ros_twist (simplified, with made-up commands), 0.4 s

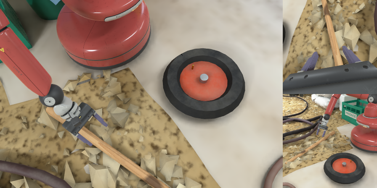R 517 -311 127, 55 22 -80, 36 -93 -1, 80. Camera 861 -244 915, -43 19 -88, 55 83 -9

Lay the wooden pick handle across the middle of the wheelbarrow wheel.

twist: {linear: {x: 0.019, y: -0.033, z: -0.068}, angular: {x: 0.02, y: -0.04, z: 0.03}}
gripper: {position: 0.080}
